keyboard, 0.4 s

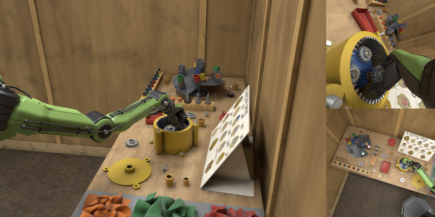R 72 692 1230, 49 87 -11, 20 0 98, 32, tips 16 13 124, 15 77 125, 6 45 63, -10 43 56. Base. Camera 782, -1 44 90, 100 2 0

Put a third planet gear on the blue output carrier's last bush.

> f6 x15 thumb -2 0 -1 index 0 -1 0
